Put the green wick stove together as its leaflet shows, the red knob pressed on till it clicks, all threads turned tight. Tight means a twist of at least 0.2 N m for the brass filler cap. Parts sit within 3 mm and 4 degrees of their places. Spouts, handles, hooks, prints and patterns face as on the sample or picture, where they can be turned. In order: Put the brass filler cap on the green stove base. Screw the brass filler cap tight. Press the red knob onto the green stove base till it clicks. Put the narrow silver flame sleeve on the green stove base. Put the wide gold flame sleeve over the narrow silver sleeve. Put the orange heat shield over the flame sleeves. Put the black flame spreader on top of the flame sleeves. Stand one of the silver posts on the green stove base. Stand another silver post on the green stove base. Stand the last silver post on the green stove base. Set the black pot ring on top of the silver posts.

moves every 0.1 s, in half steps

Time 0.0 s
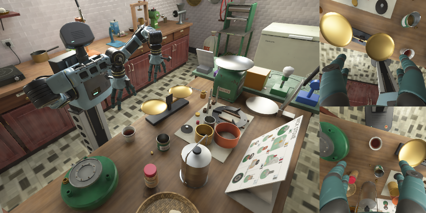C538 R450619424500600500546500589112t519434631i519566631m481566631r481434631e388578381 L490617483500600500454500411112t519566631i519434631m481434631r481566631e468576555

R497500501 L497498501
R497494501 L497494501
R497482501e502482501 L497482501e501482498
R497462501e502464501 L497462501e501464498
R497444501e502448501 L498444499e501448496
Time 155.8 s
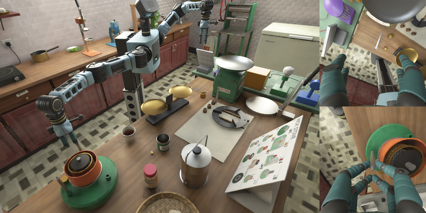C538 R390645380501600499557499418006t519489630i519511630m481504631r481494631e412595453 L577597580500600500476500403112t519566631i519434631m481434631r481566631e538556644

R501498504
hold
Rt500513494i500477488
hold
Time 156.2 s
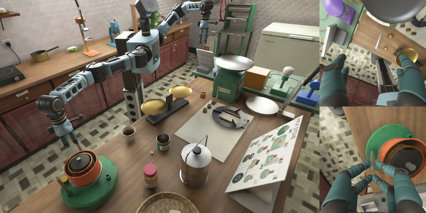C538 R390645380501600499557499418006t519489630i519511630m481504631r481494631e412595454 L577597580500600500476500403112t519566631i519434631m481434631r481566631e538556644

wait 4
R499500504
R498502506
R498506506
R501510504
R501512504
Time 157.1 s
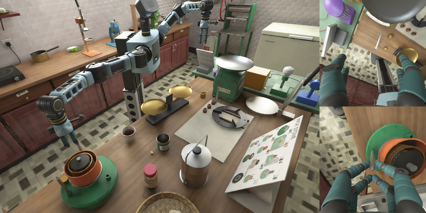C538 R390646380501600499557499418006t519489630i519511630m481504631r481494631e411595454 L577597580500600500476500403112t519566631i519434631m481434631r481566631e538556644

R499512502
R499512502
R499512502
R499512502
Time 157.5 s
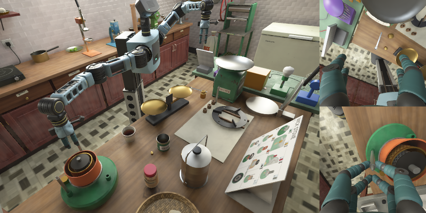C538 R390649380501600499557499418006t519489630i519511630m481504631r481494631e411596454 L577597580500600500476500403112t519566631i519434631m481434631r481566631e538556644

R499512504
R499512504
R499512504
R499512502
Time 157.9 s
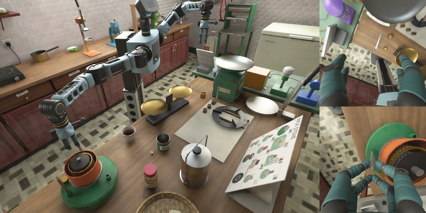C538 R390650380501600499557499418006t519489630i519511630m481504631r481494631e411597454 L577597580500600500476500403112t519566631i519434631m481434631r481566631e538556644

R499512502
R501512503
R501514503
hold
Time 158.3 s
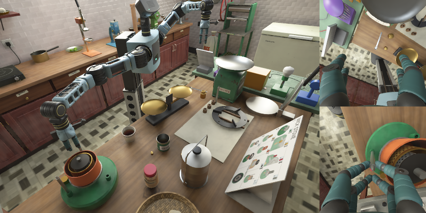C538 R390653380501600499557499418006t519489630i519511630m481504631r481494631e411598454 L577597580500600500476500403112t519566631i519434631m481434631r481566631e538556644

R499506504
hold
hold
R499500502
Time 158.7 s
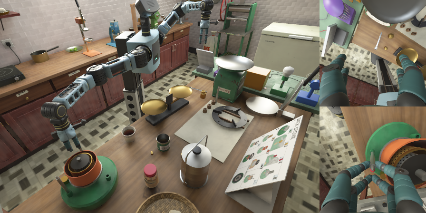C538 R390654380501600499557499418006t519489630i519511630m481504631r481494631e411599455 L577597580500600500476500403112t519566631i519434631m481434631r481566631e538556644

hold
hold
Rt500507498i500488495m500488494r500512495
R499500502498502499500t500499500i500500501m500499500r500499500
R499498502t500498500i500502500m500502500r500498500
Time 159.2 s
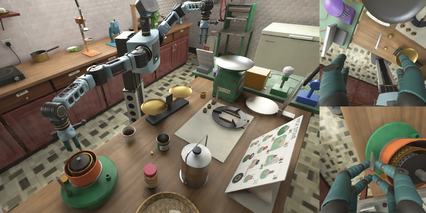C538 R390654380501600499557498418008t519488630i519512630m481504631r481493631e411599454 L577597580500600500476500403112t519566631i519434631m481434631r481566631e538556644

R499496502t500496500i500504500m500504500r500496500
R499484502t500493500i500507500m500512500r500491500
R501468503500500500500t500493500i500508500m500512500r500491500
R508446507500496500500t500498501i500503501
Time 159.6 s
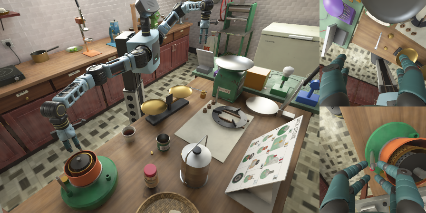C538 R390652380501600498556498417021t519481630i519518631m481514631r481485631e411598455 L577597579500600500476500403112t519566631i519434631m481434631r481566631e538556644

R526432510500492500500
R560428521499480502500
R599430532497468503500i500499500m500501500
R633440543496458505500
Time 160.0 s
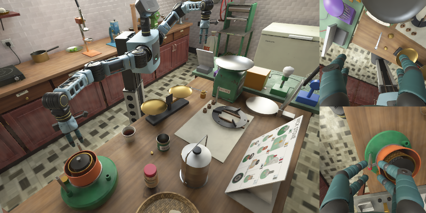C538 R396643382501600498561498421021t519482631i519519631m481518631r481482631e408594459 L577597580500600500476500403112t519566631i519434631m481434631r481566631e538556644

R653450553496452505500
R662462558496448505500
R665470561495446503500
R666476566495444503500
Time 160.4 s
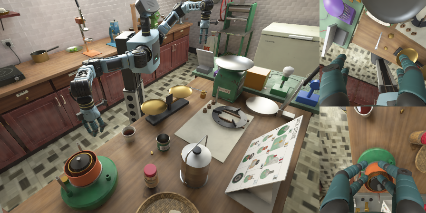C538 R418636389498600495579499438021t519482631i519519631m481518631r481482631e404593465 L577597580500600500476500403112t519566631i519434631m481434631r481566631e538556644

R665480568496444501500
R662484571496446501500
R662486573496446501500
R659488574494446500500
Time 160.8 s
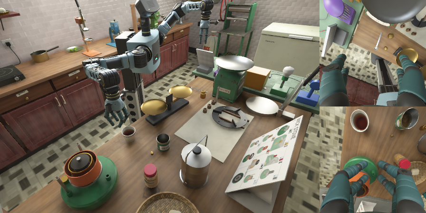C538 R447632399498600491594499467021t519482631i519519631m481518631r481482631e404593465 L577597580500600500476500403112t519566631i519434631m481434631r481566631e538556644

R658490576494444500500
R655492579494444500500
R655494581494444498500e541502444
R653496585494444498500e552506435
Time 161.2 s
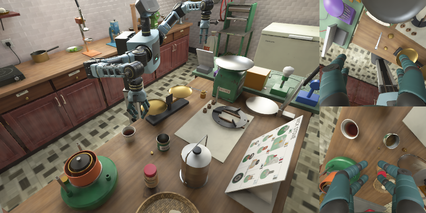C538 R471631411500599486600500495021t519482631i519519631m481518631r481482631e408592459 L577597580500600500476500403112t519566631i519434631m481434631r481566631e538556644

R651496586494444498500
R650496588494444498500
R648498589493444496500
R647500593493446496500
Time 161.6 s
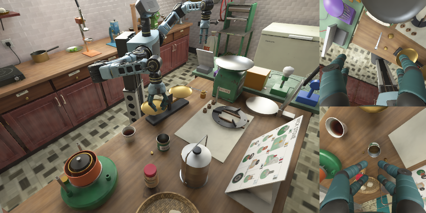C538 R492631421503599484598500521021t519482631i519519631m481518631r481482631e419592447 L577597580500600500476500403112t519566631i519434631m481434631r481566631e538556644

R644500596494446494500
R643502598496444494500
R642502600496444494500
R641506604496444494500
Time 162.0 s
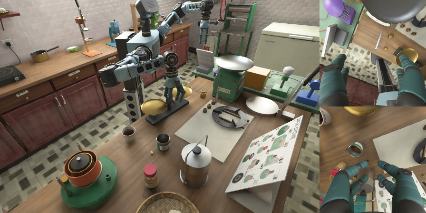C538 R514631435510598482588500548021t519482631i519519631m481518631r481482631e437593436 L577597580500600500476500403112t519566631i519434631m481434631r481566631e538556644

R640506606494444494500
R637508609496444492500
R635508610496444492500e659522488
R634508614496446492500e657520502
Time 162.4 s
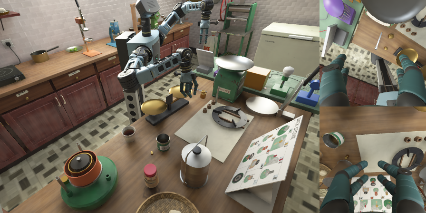C538 R536632451517597483570500571021t519482631i519519631m481518631r481482631e461596431 L577597580500600500476500403112t519566631i519434631m481434631r481566631e538556644

R631510615496444492500e655514516
R630512617497444491500
R630514619497444491500
R627516622497444491500
